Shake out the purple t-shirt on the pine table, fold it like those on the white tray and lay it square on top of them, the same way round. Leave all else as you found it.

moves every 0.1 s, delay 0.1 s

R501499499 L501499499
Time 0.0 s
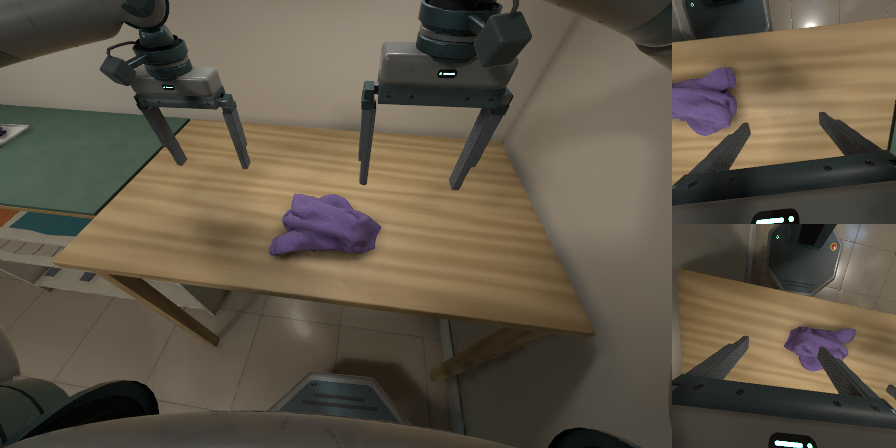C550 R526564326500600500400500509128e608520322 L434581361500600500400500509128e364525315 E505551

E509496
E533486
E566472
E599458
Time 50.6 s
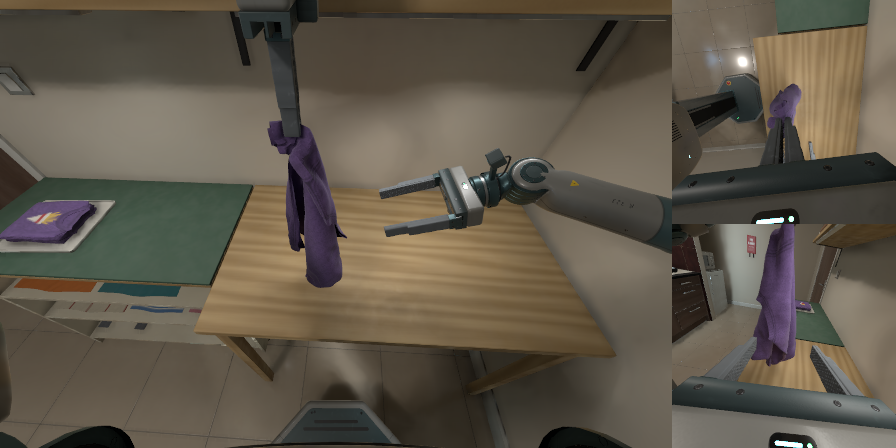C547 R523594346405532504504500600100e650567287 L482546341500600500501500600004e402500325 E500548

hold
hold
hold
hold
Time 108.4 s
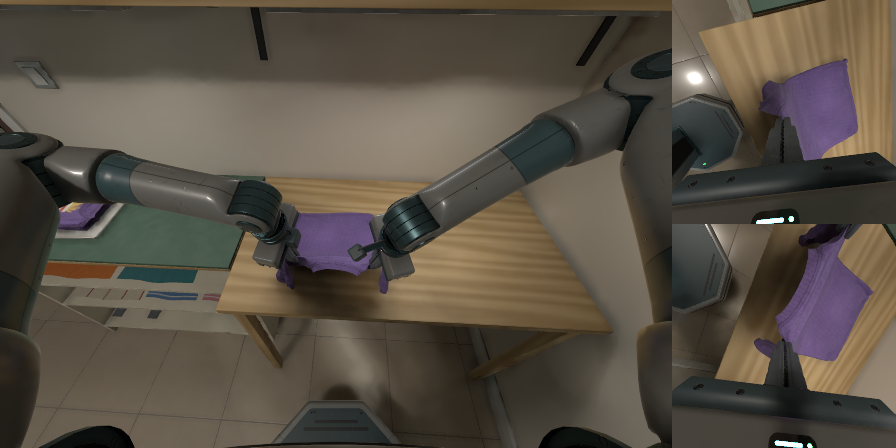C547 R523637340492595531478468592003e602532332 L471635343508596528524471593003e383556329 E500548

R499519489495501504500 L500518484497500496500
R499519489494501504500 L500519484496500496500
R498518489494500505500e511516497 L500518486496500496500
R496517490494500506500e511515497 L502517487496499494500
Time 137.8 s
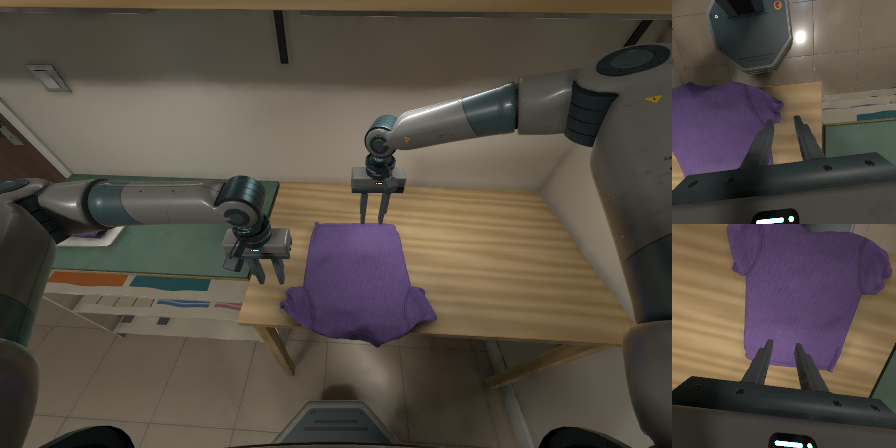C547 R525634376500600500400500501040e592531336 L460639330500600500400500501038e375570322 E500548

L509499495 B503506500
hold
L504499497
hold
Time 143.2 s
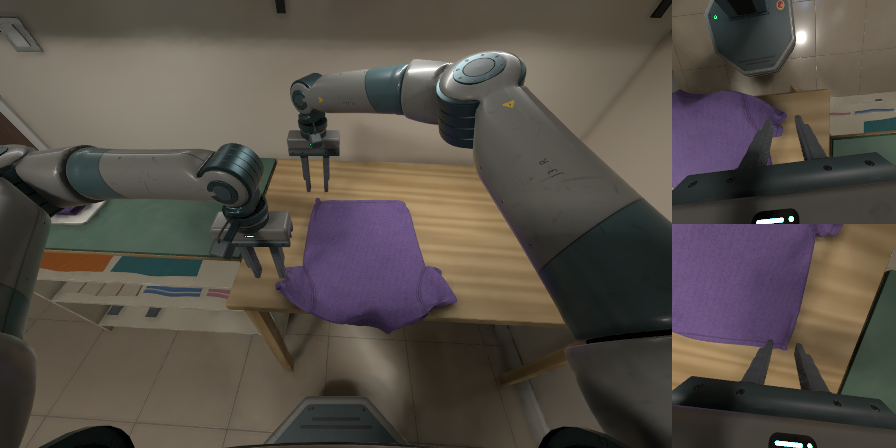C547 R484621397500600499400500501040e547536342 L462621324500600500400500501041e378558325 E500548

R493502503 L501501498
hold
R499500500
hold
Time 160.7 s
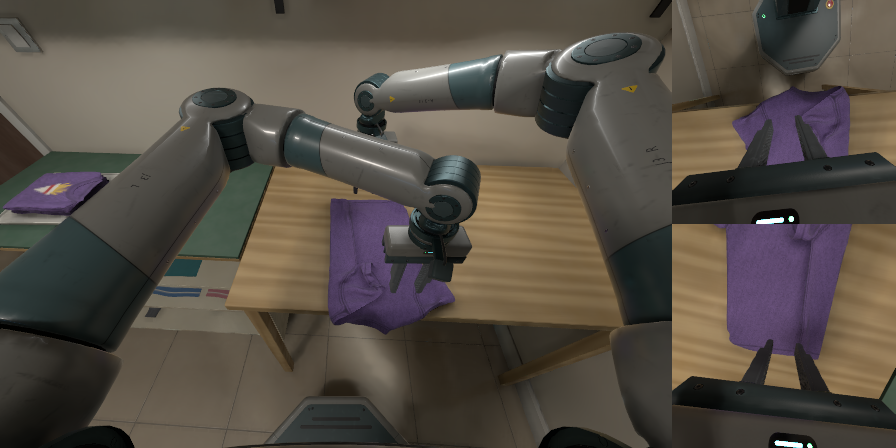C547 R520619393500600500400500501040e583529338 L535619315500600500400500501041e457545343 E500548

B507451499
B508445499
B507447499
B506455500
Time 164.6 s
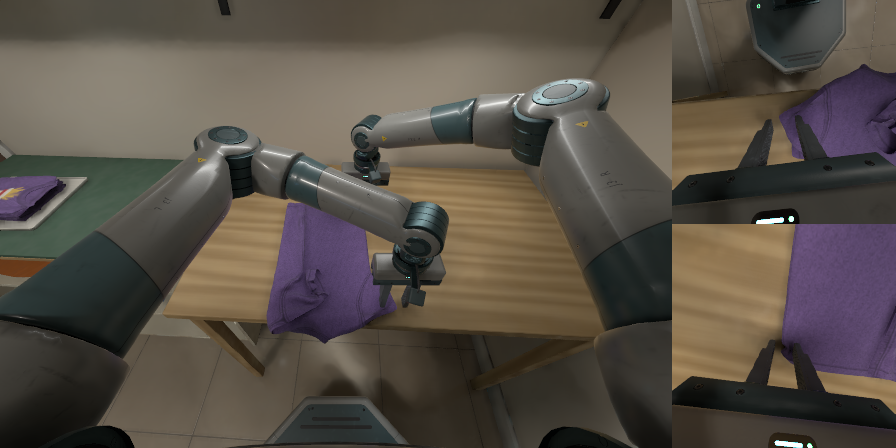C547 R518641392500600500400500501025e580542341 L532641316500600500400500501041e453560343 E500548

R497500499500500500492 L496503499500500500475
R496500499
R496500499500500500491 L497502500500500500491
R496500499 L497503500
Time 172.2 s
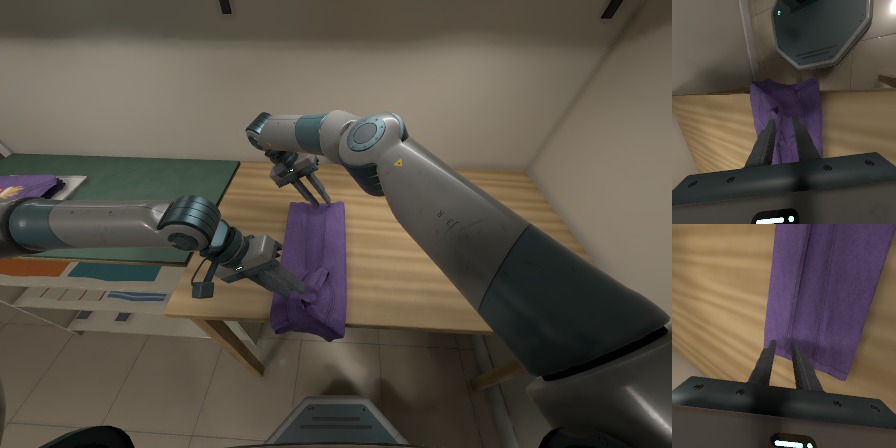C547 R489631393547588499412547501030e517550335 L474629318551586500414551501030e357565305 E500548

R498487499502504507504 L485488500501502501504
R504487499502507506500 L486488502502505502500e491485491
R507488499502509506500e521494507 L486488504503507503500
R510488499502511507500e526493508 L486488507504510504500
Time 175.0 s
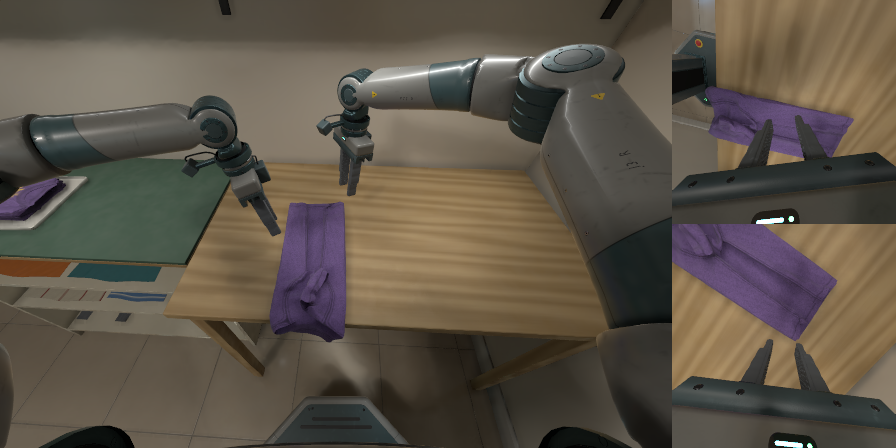C547 R507617392493600498464500593041e576532340 L461615357520598497471509595041e371547321 E500548

R505498497500518503500 L503498523504514503500
R505497497500516503500 L502498522504514502500
R505497497500515503500 L502498520504513502500
R504498497499514503500 L502498518503512502500
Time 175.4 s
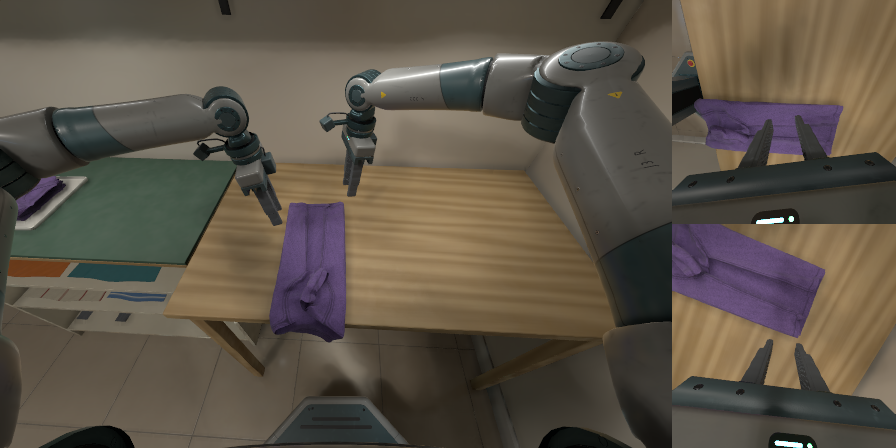C547 R509617392490599499483499599041e580531339 L461615365517599498487504599041e376547324 E500548

R504498497499513503500 L502498516503510502500
R503499497499511502500 L502498514503508502500
R502498498500509502500 L501498512502507502500
R502498498500506501500 L501498509502505501500
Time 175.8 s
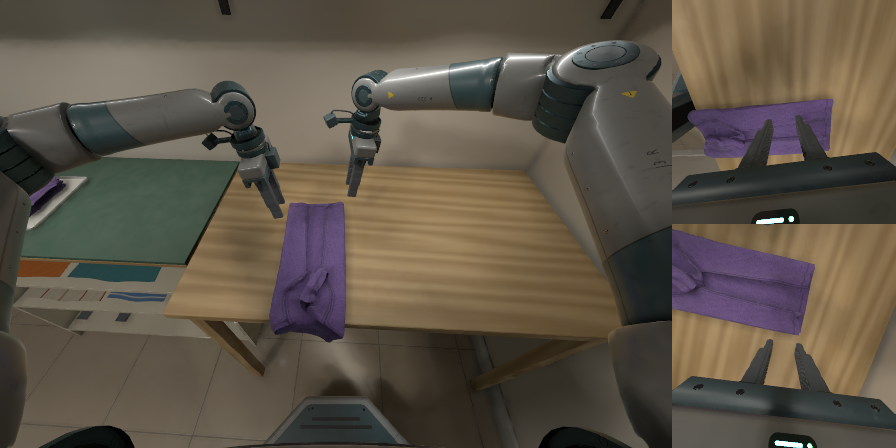C547 R509617391487599500497500600041e583531338 L462614370515599499497501600041e379547326 E500548

R502498498500505501500 L501499506501504501500
R501499498
hold
hold
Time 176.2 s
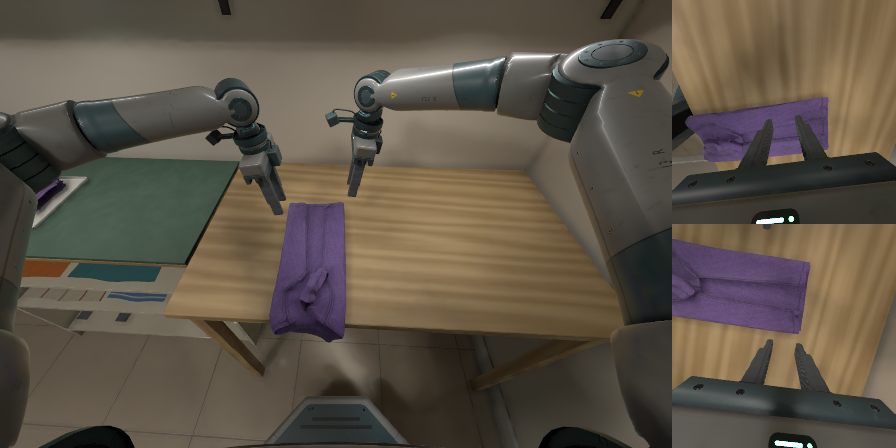C547 R510617391486599500501500600041e584531338 L462614372514599500501500600041e380547327 E500548

hold
hold
R500499499
hold
R500499500
hold
R500499499
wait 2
L504499495
L508500491500500501497
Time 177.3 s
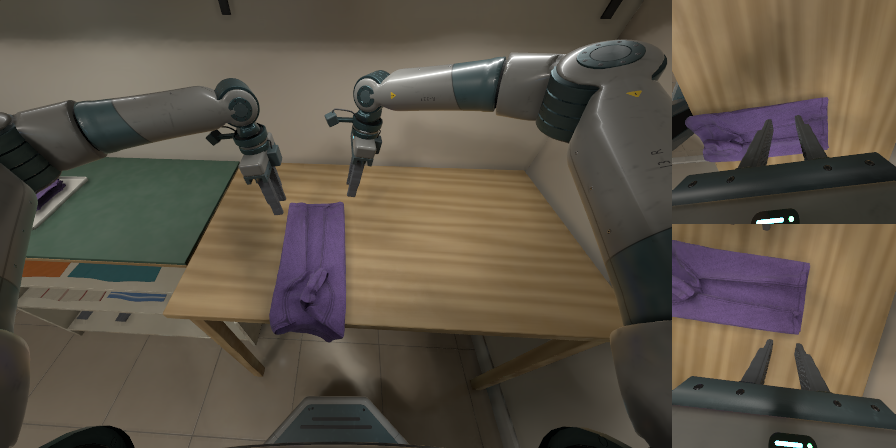C547 R510617391486599500501500600041e584531338 L462614372514599500501500600041e380547327 E500548

L515501483
L522502475500500503496
L529504467500500504500e518497511
L534505462500500505496e524496514
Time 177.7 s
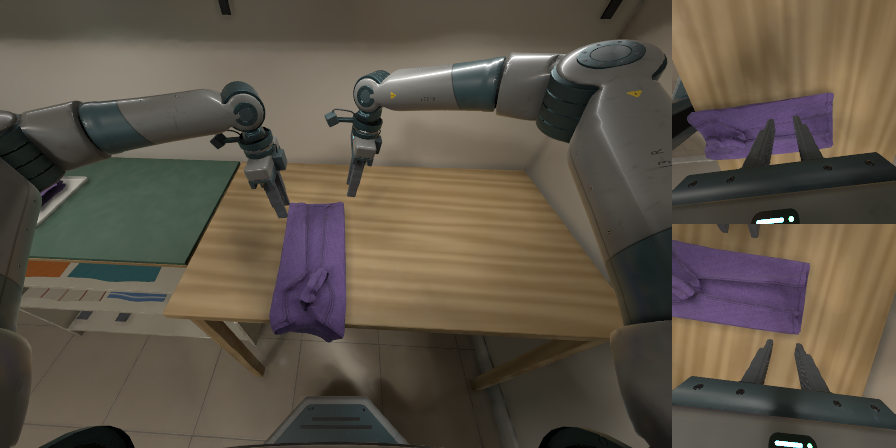C547 R510617391486599500501500600041e584531338 L467615366512599500500500600034e384546329 E500548

L538506457500500505500e529496516
L540507455500500505497e533497517
L540507454500500504500e539500518
L540508454500501504496e542502518
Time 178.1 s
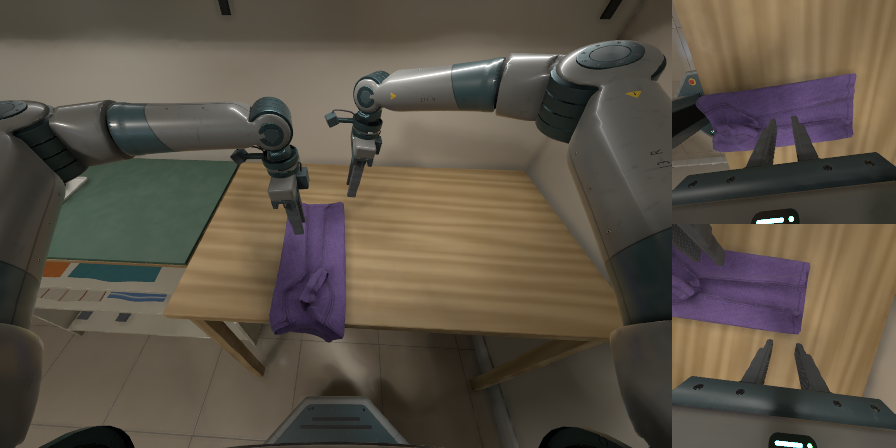C547 R510616391486599500501500600041e584531338 L479617352506600500500500600027e394544335 E500548

L538508456500501504500e542503517
L535510460500500504500e541503515
Re497501501 L530510467
L524510473499500502500
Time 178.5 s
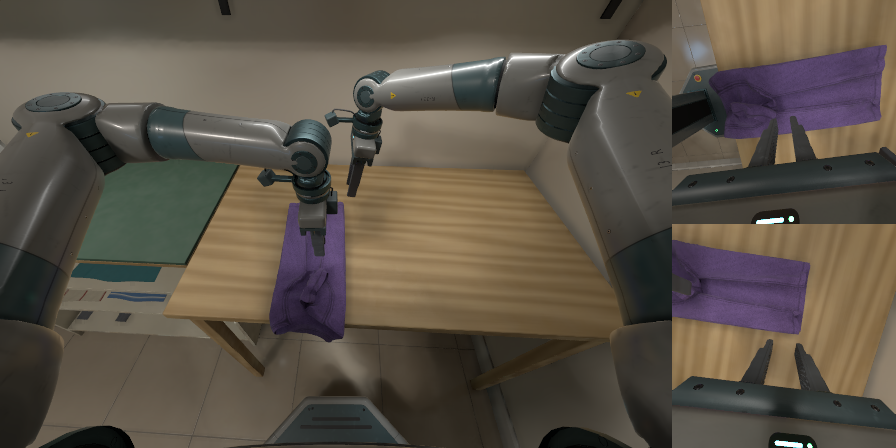C547 R509616391486599500501500600041e584530338 L492620338501600501501499600023e408544340 E500548

L519512479
L514516484499500500497
L512519488500500500500
L510521490
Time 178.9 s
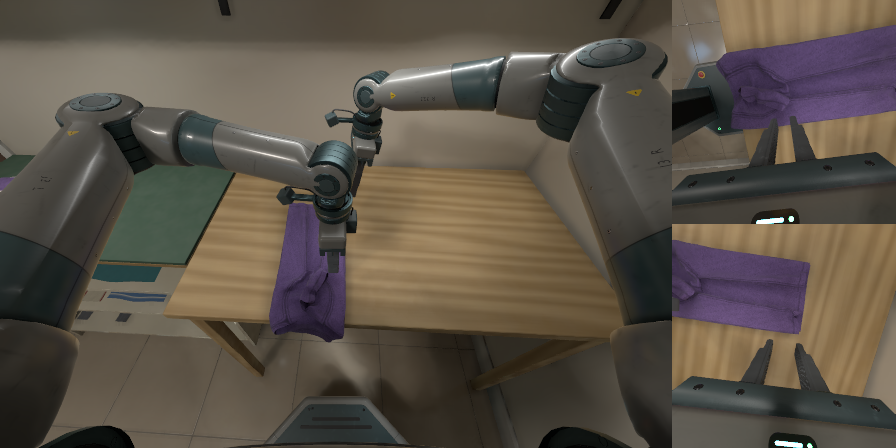C547 R509617391486599500501500600041e583530338 L498625332500600500501500600020e415548342 E500548

L509523490
L508522492
L506518494
L504514496
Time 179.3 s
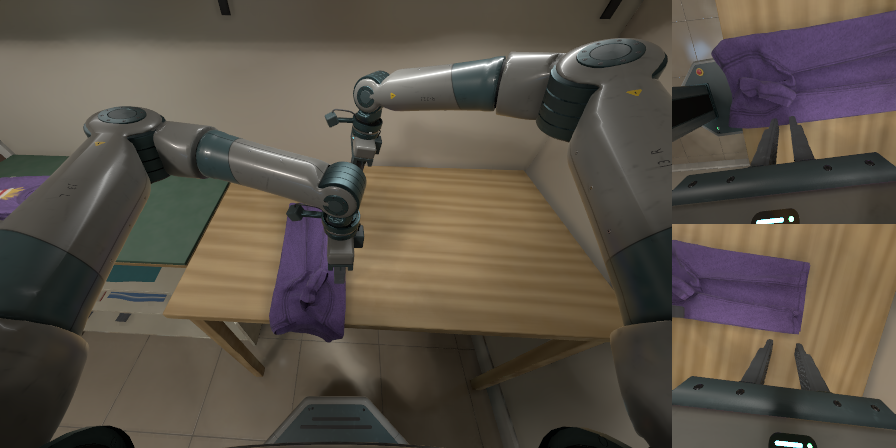C547 R509617391486599500501500600041e583530338 L501633329500600500501500600020e419554343 E500548

L499508497
L495504498
L488501499
L483500500
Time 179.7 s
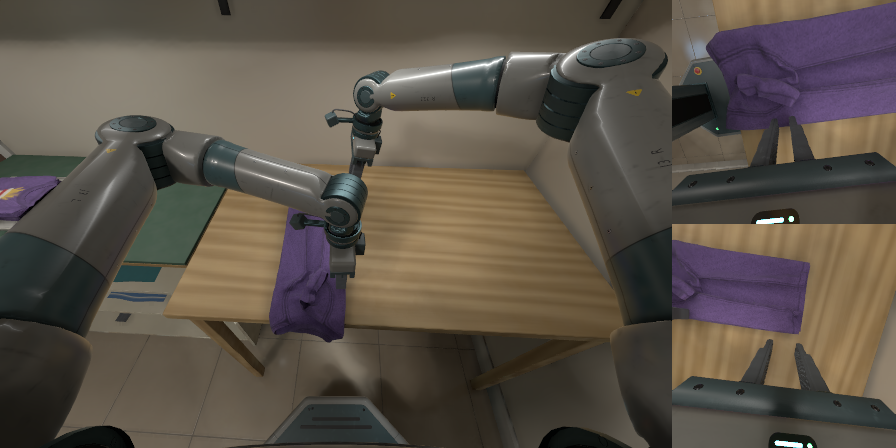C547 R509617391486599500501500600041e583530338 L501636328500600500501500600020e418555342 E500548

L479500500
L477500500
L477500501
L477500501
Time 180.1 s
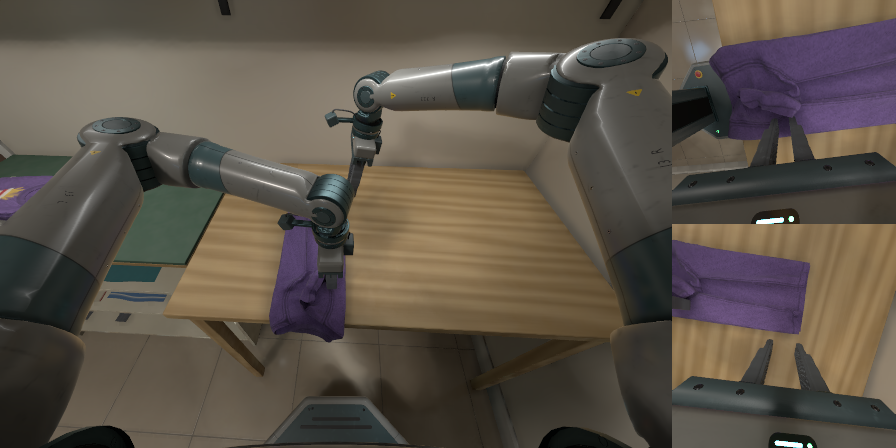C547 R509617391486599500501500600041e583530338 L494637328500600500501500600020e410555341 E500548

L479499501
L481499500
L482499500
L482500500
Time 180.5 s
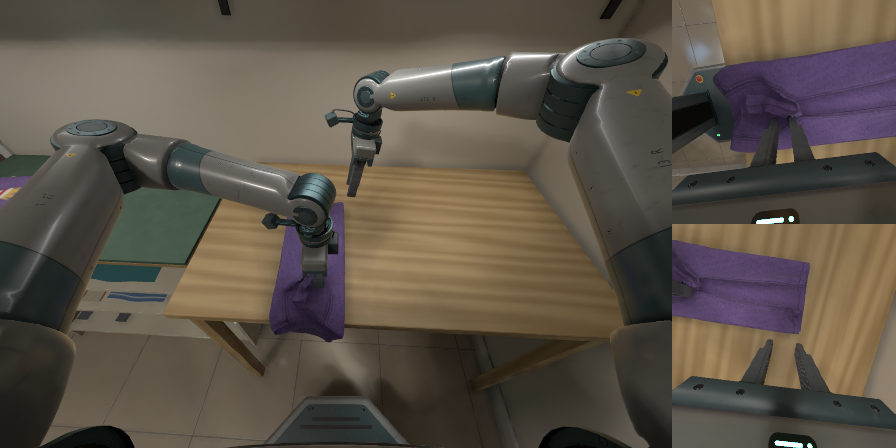C547 R510617391486599500501500600041e583530338 L487637329500600500501500600020e403555338 E500548

L482500501
L483499501
L483499501
L484499501
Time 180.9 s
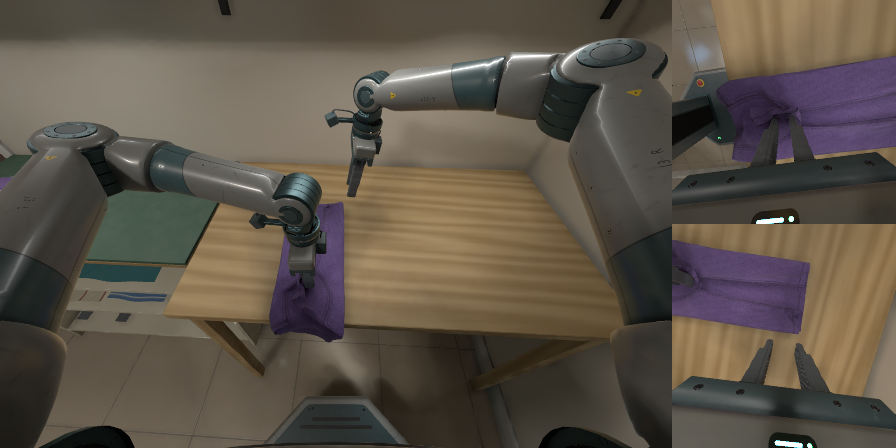C547 R510617391486599500501500600041e583530338 L482637330500600500501500600020e399555337 E500548

L484499501
L485499502
L485495505
L485490507500500500505
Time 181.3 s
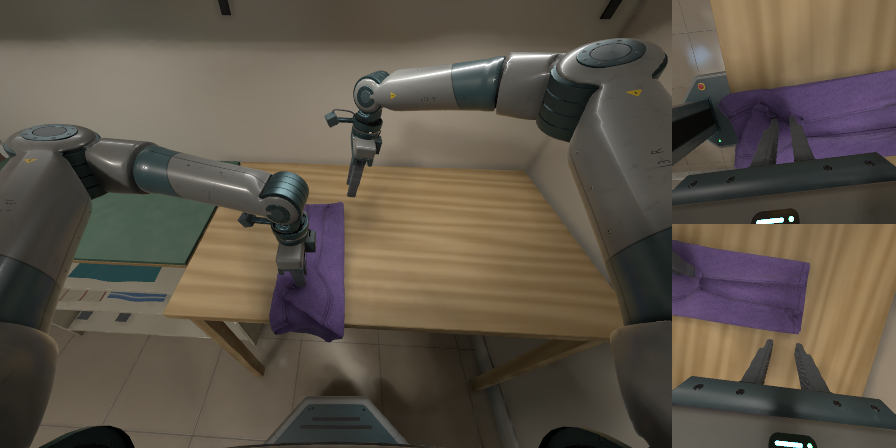C547 R510617391486599500501500600041e584530338 L476636330500600500501500600020e392554334 E500548

L484482511
L484475513500500500507
L485470515
L487470515
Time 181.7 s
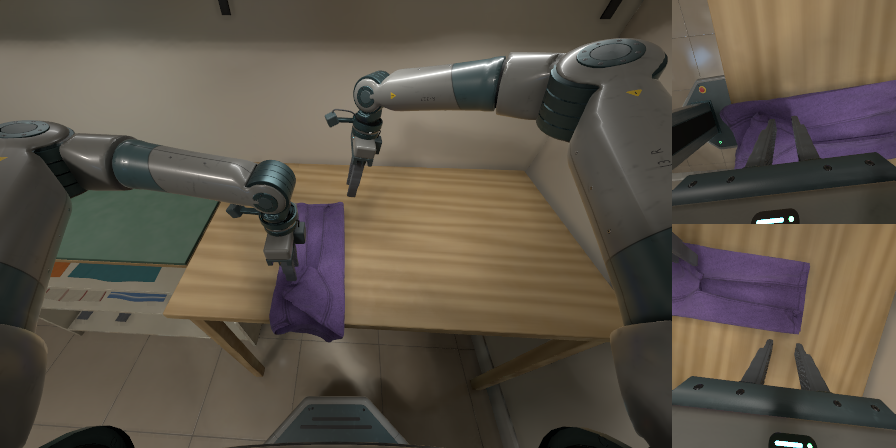C547 R510617391486599500501500600041e584530338 L470631334500600500501500600029e386549331 E500548

L489474513
L493481509
L496488505
hold
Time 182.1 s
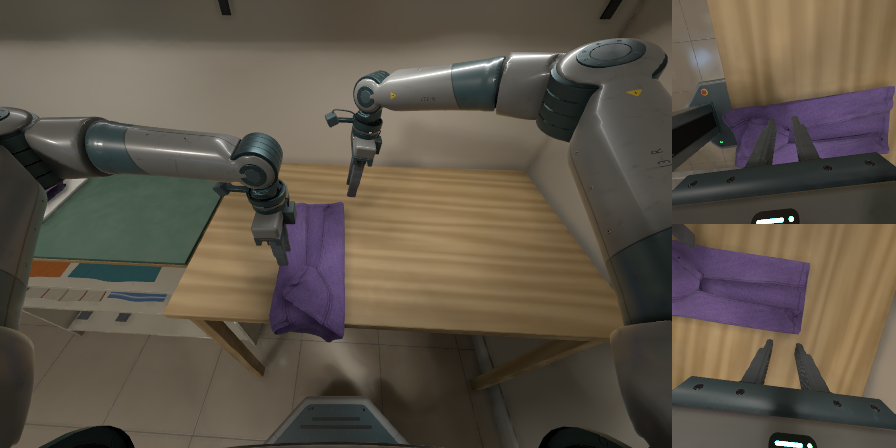C547 R510617391486599500501500600041e584530338 L467623339500600500501500600029e383545329 E500548

hold
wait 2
R502499499 B500501500
R505499500 B499504500
R508499501 L500499499 B498507500
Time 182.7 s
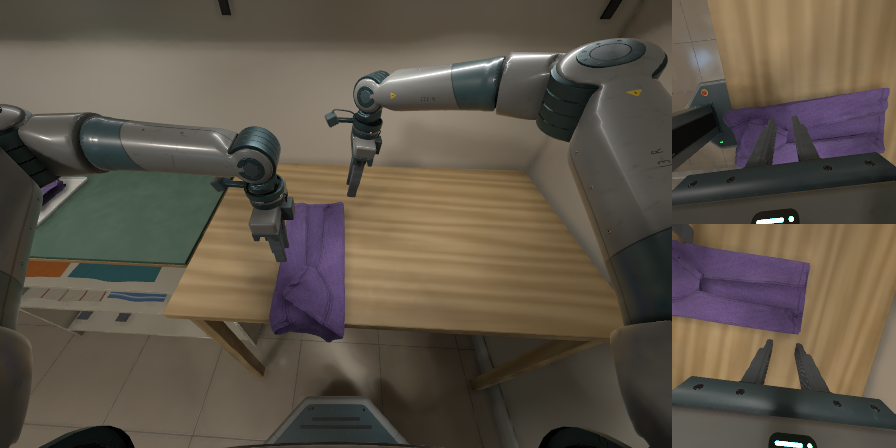C547 R510617391486599500501500600041e583530338 L467622339500600500501500600029e383545329 E500548

R510499502 B497509500
R512499503 B496511500
R515499504 B496512500
R517499504 B496513500
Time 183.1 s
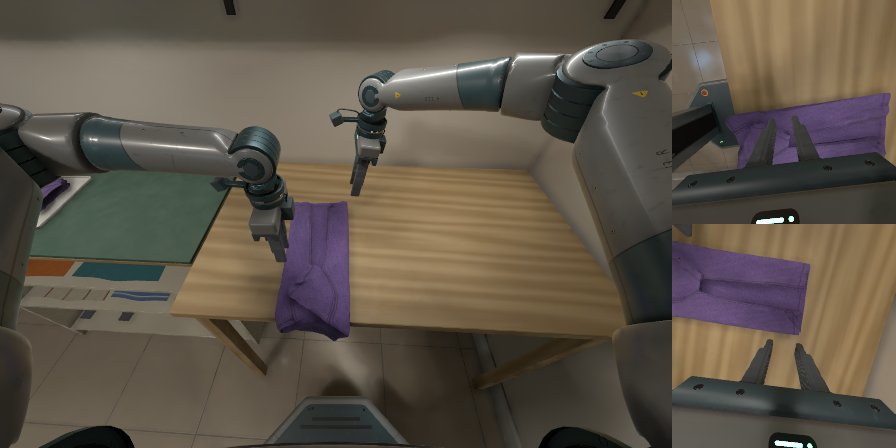C547 R513617392486599500501500600041e586531337 L467622339500600500501500600029e382545329 E500548

R518499505 B496514500
R519499505 B495515500
R518498504 B496514500
R517498503 B496513500
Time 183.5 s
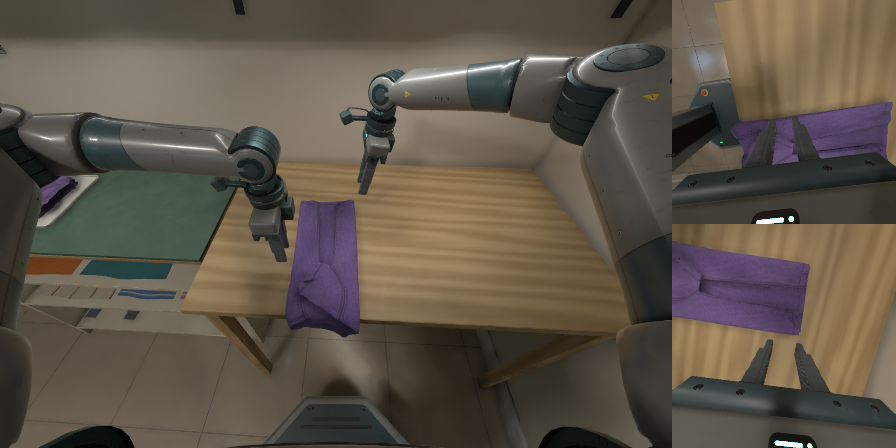C547 R519617394486599500501500600041e589532336 L467622339500600500501500600029e382545329 E500548

R516499503 B496512500
R514500503 B497510500
R511499502 B498507500
R508499502 B499505500
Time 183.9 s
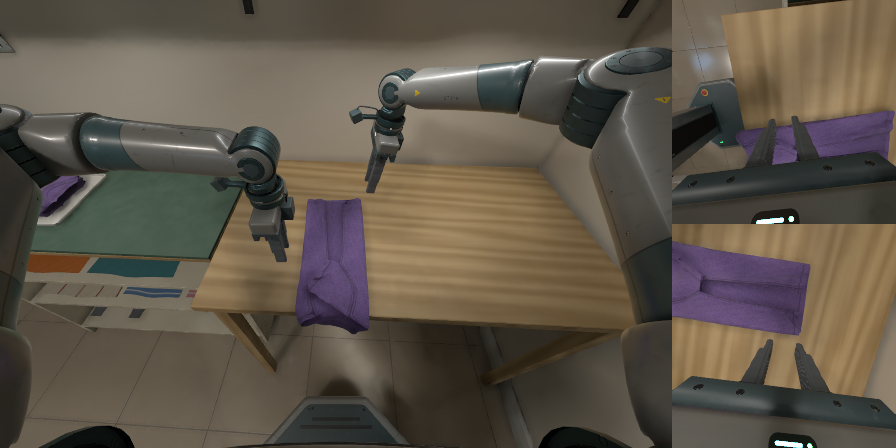C547 R524617396486599500501500600041e593532336 L467622339500600500501500600029e383545329 E500548

hold
R503499500
hold
hold
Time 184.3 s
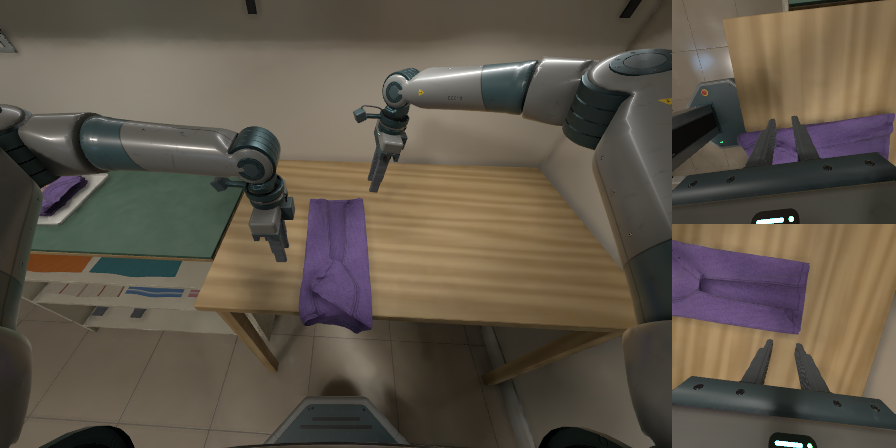C547 R526617396486599500501500600041e593532335 L467622339500600500501500600029e383545329 E500548

hold
hold
L501499502
R499500500 L502500507500500500503
R499500501 L503500514500500499500
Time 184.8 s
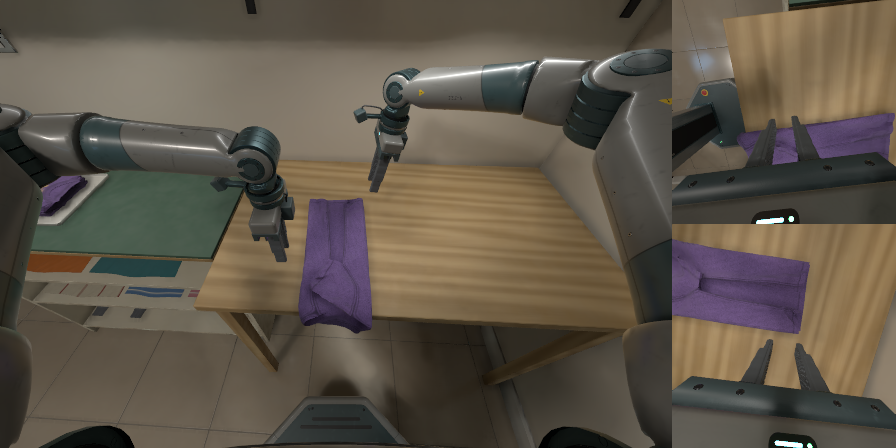C547 R526617396486599500501500600041e593532336 L467622340500600500501500600029e383545329 E500548

R498501502499500500500 L504500522499500498500
R497502502 L506500530
R495503503499500500500 L507501536499500498500
R495504503499500500500 L509501542499500497500
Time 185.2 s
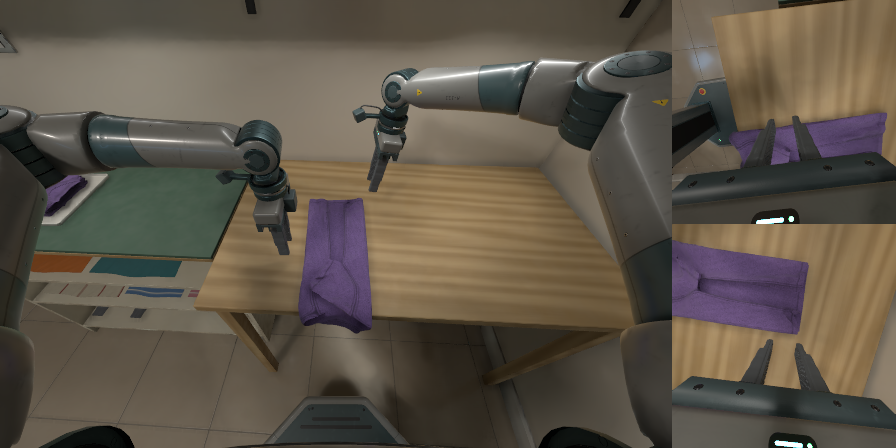C547 R525618397486599499501501600041e591533336 L468622348502600498501501600032e385546330 E500548

R495505504498500500500 L510501547499500497504
R494505504 L510502551499500496500e519504510
R494506505498500500500 L510503553e521507511
R493506506 L511503554500500496500e526508512
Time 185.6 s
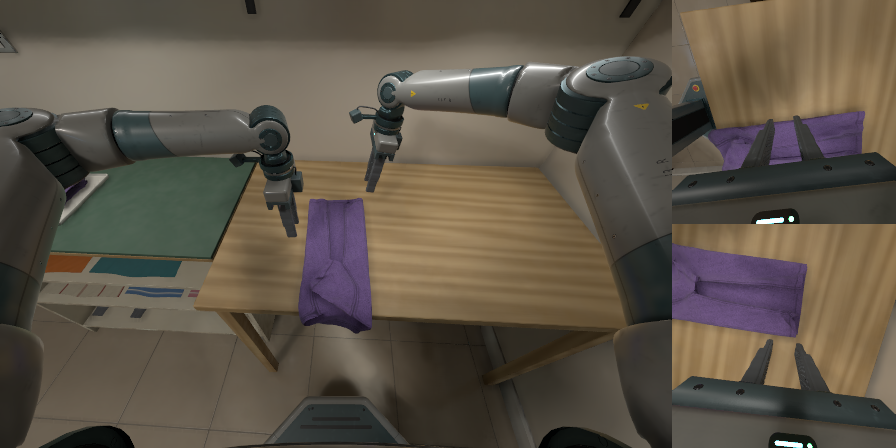C547 R523619399486599497501503600041e588536338 L472623363505600496501504600036e391548333 E500548

R493506506499500500500 L512503554500499496504e529510513
R493508505499500500500 L512504554500499496500e531509513
R493508505499500500500 L511504553500500497500
R493508505499500500500 L511504549500500497500
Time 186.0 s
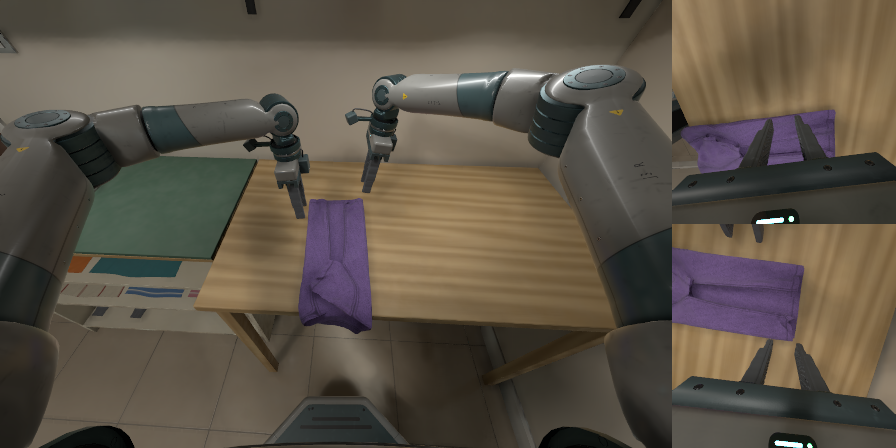C547 R521622401486599495501505600041e583538339 L475625382510599494501506600040e401551337 E500548

R494508505499500500500 L511504545500500497500
R494509504499500500500 L510505540
R494509504499500500500 L509505535500500498503
R495509503 L508506526
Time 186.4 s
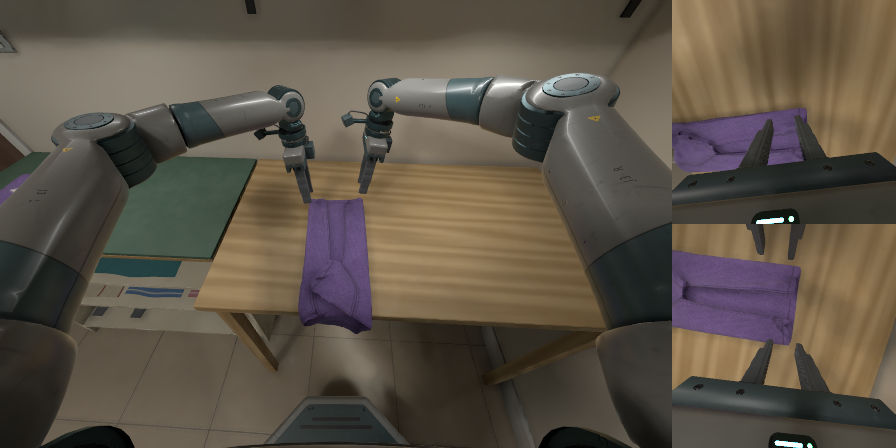C547 R518625403486599494501506600041e579542341 L479627397513599493501507600041e412554341 E500548

R495510503 L506506519
R495512502 L505509512
R496515501 L505512508
R497518501 L504517504
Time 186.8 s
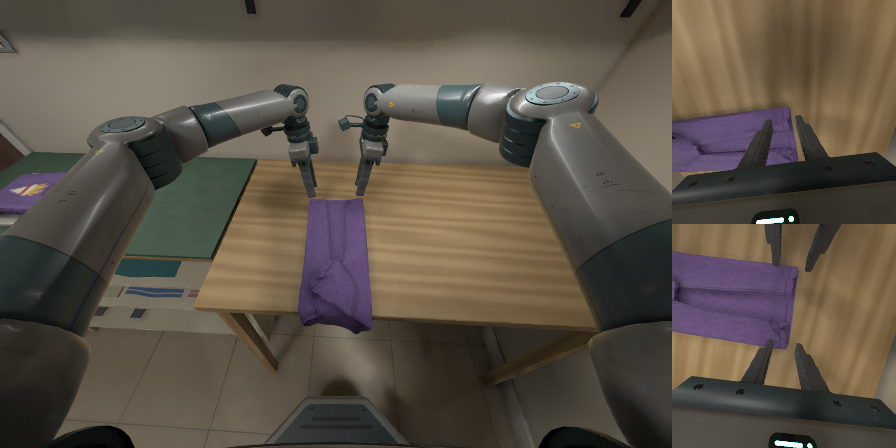C547 R517629404486599493501507600041e576545341 L481629404514599492501507600043e419556342 E500548

R497520501 L504520503e513511501
R497520500 L503521501e511511501
R498518499 L502518501
R499514499 L501515500
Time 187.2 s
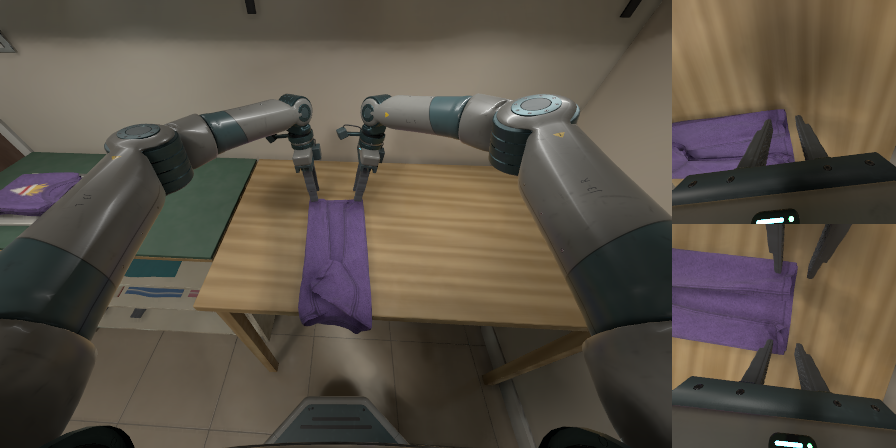C547 R516636405486599493501507600041e574549342 L482636405513599493501507600043e422559342 E500548

R499511499 L501511499
R500508499 L500508499
R500506499 L500506499
hold
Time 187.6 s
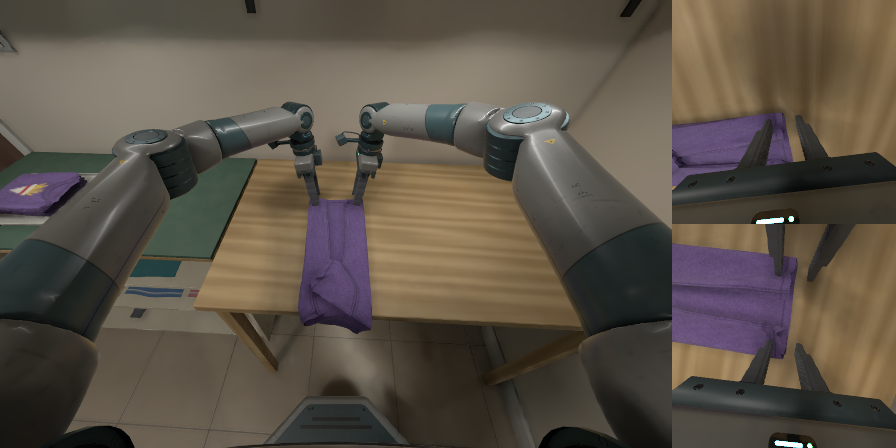C547 R515640405486599493501507600041e573551342 L483640405514599493501507600043e422561342 E500548

hold
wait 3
L499500498
hold
hold
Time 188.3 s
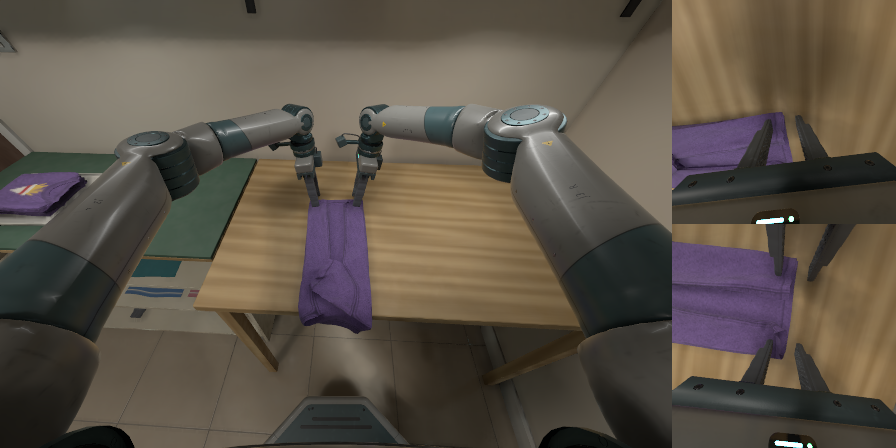C547 R515641405486599493501507600041e573552342 L482641405513599493501507600043e422562342 E500548

L499499499
hold
hold
R500500497500500500494 L500500498500500500492
R500501496500500500487 L500501497500500500485
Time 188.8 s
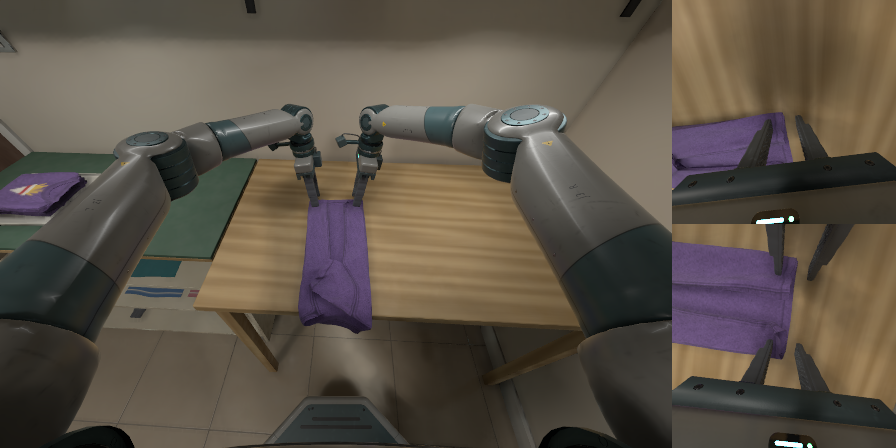C547 R515641405486599493501507600039e573552342 L482641405513599493501507600043e422562342 E500548

R500502496 L500502496
R500502496500500500493 L500502496500500500493
R500502495 L500502495
R500502496500500500492 L500503495500500500492
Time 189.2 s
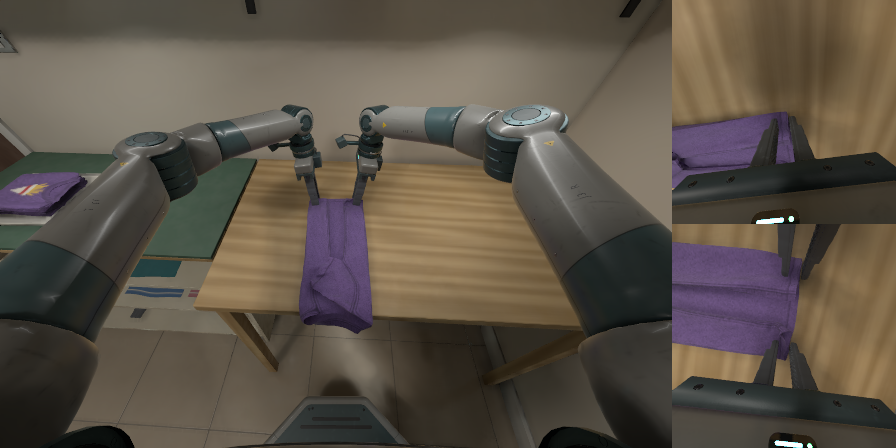C547 R515641404486599493501507600021e574552342 L482641405513599493501507600021e422562343 E500548

R500502495 L500502495
R500503496500500500495 L499503495500500500495
R500502495
R500503495 L500503495
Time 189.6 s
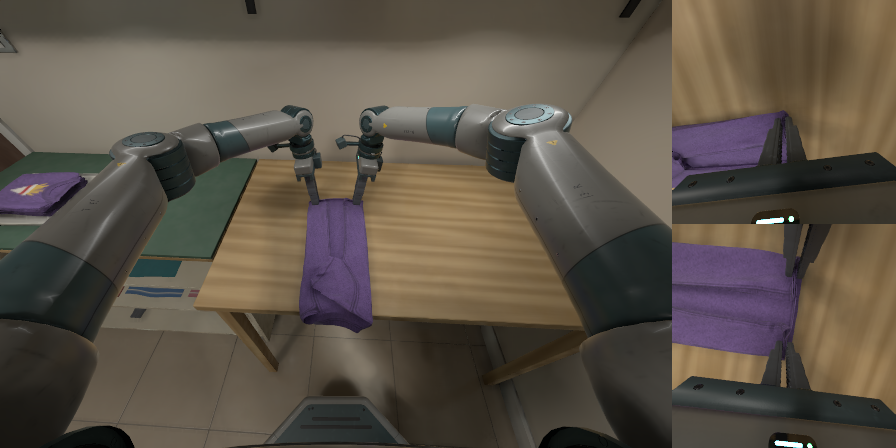C547 R515641404486599493501507600008e575551342 L482641404514599493501507600007e420562342 E500548

R500503495 L500503495500500500495
R500503495 L500503494
hold
hold
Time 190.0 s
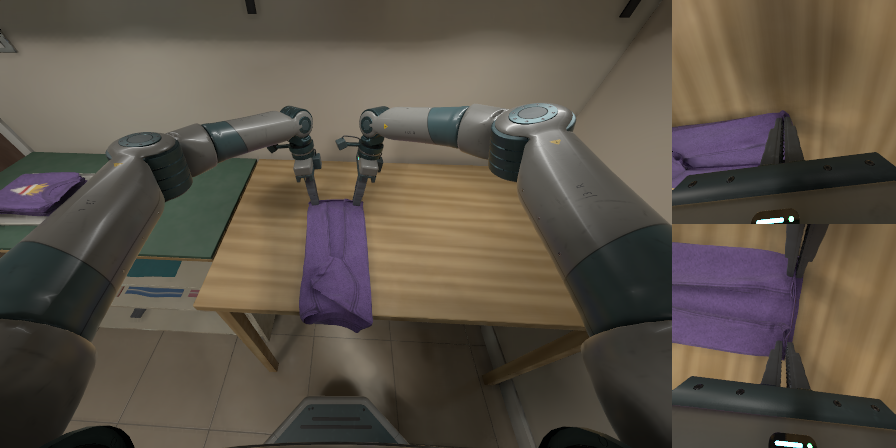C547 R515641403486599493501507600008e576551342 L482641403513599493501507600003e419562342 E500548

hold
R500500497 L501500497
R500497496 L501498496
R500492496 L501493496
R500487495500500500495 L500487495
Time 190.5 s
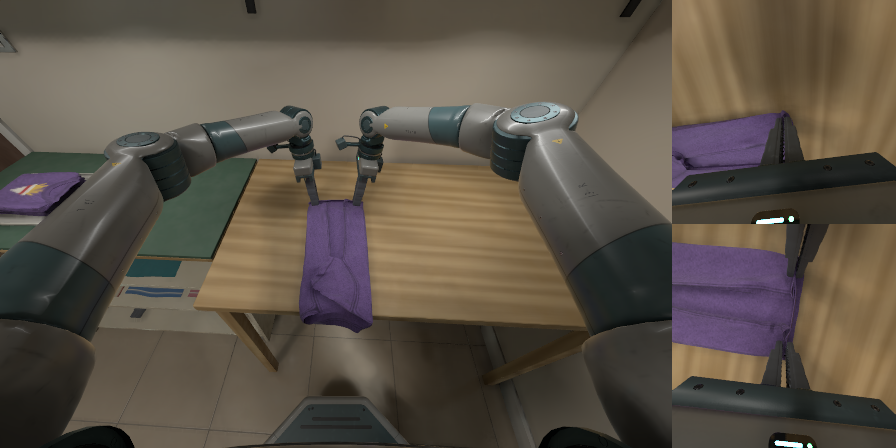C547 R515640402486599493501507600007e576550342 L482640402513599493501507600003e419562342 E500548

R500481495 L500481494
R500479493 L500478493
R500477493 L500478493
R500478492 L501478493e498487500
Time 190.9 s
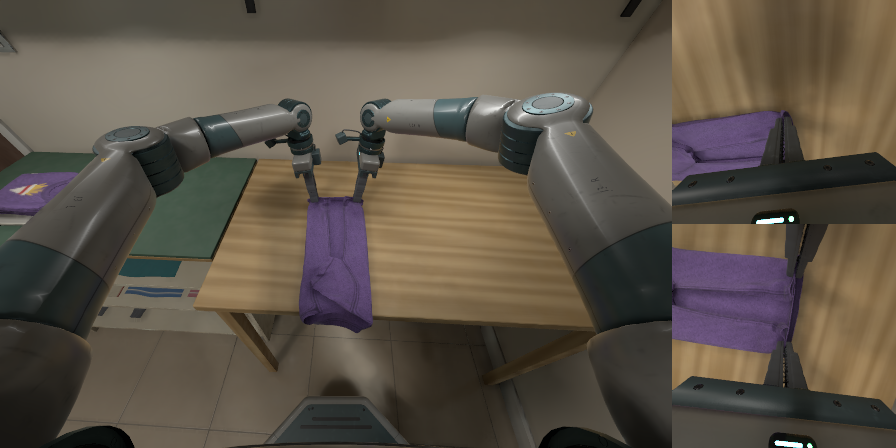C547 R515634400486599493501507600004e579546341 L482634400513599493501507600003e416558342 E500548

R500479490501500500500 L500478491501500500500
R500478488502500500500 L500478488502500500500
R500477483504500500500e514479495 L500477483504500499500
R500476479506500501500 L500476478506500499500
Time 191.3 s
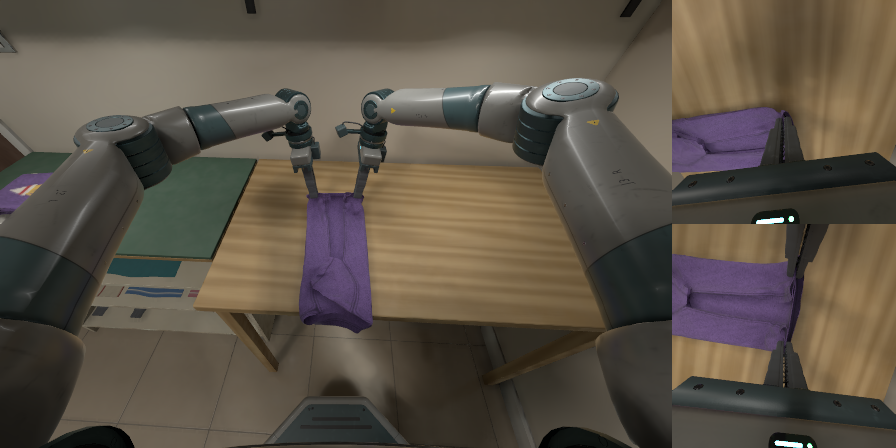C547 R515627397486599496501505600004e583540339 L482627397514599495501505600003e411553341 E500548

R500475474508500501500 L500475474508500499500
R500474471509500501500 L500474471509500499500
R500474469509500501500 L500474469510500499500
R501475468510499501500 L500475468510500499500e473482489
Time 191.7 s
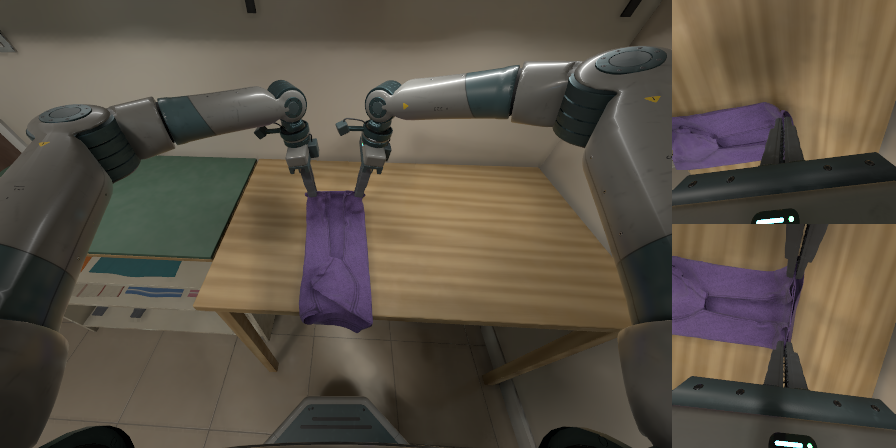C547 R515619388485599506501494600004e592530335 L482619388515599506501494600003e401548338 E500548

R500477468510499501500 L500476469510501499500e477484490
R500478470510500501500 L500478470510501499500e479484490
R500480473509500500500 L500481473509500500500e484489492
R500483477508500500500 L499484477508500500500e487491493
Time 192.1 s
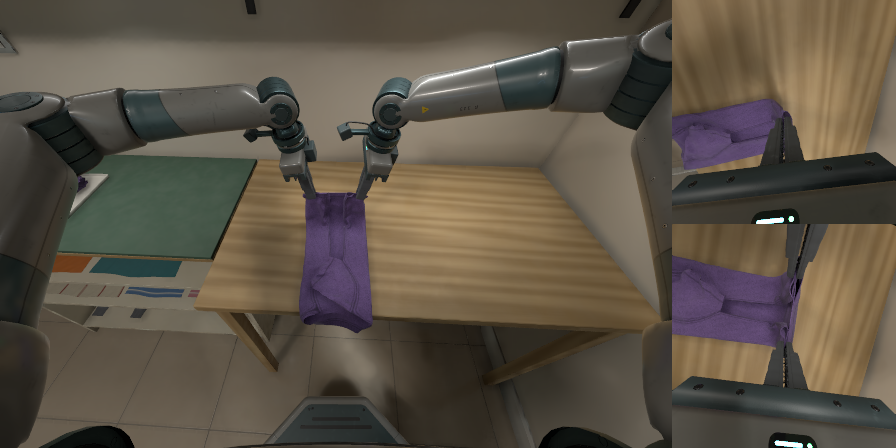C547 R515611379485597518501482598004e599521330 L482611379516597518501482598003e393542334 E500548

R500487482506500500500 L499488482506500500500
R500492487504500500500 L500491487
R500495492 L500495493502500500500
hold
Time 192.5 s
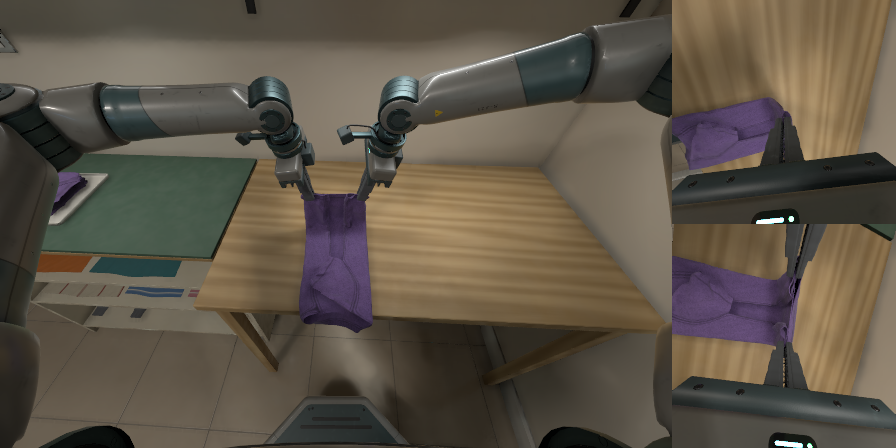C547 R515608374485596523501476597004e601517328 L482608374516596523501476597003e390540333 E500548

L500499498
R500499499
R500499499501500500500
L500499499
hold
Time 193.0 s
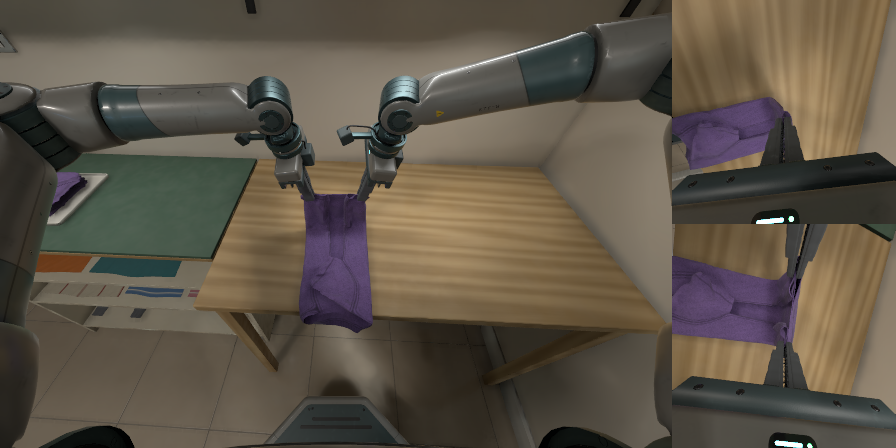C547 R515608374485596524501476597004e601517328 L482608374516596524501476597003e390540333 E500548

hold
B496500500
B485500500
B471500500
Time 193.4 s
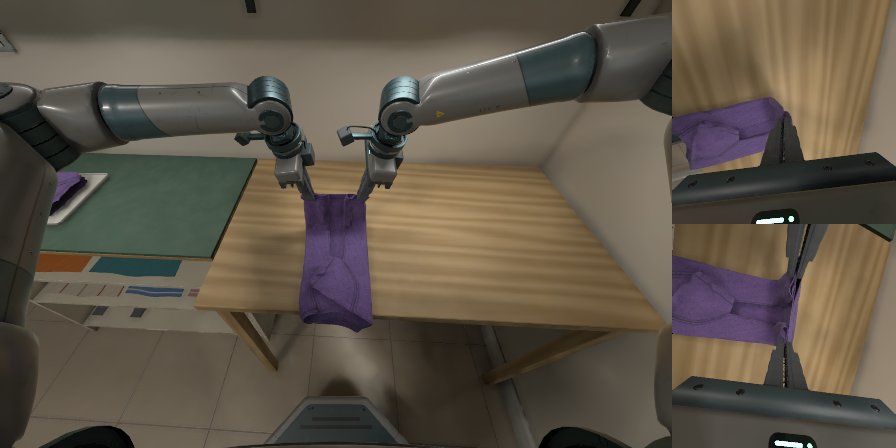C548 R515608373485596523501476597004e601517326 L482609373516596523501477597003e390540331 E500548

B457500500
B447500500
B441500500
B442500499
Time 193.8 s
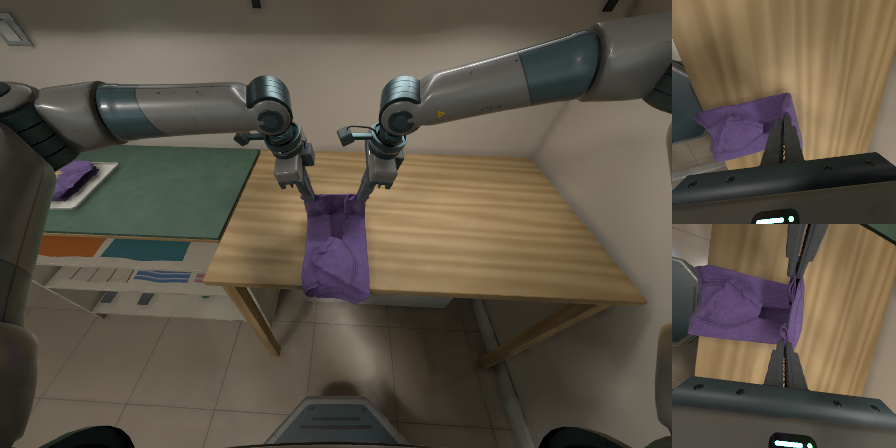C547 R515607373485596524501476597004e602516328 L482607373516596524501476597003e390540333 E500548

B448500499
B459500500
B472500500
B488500500
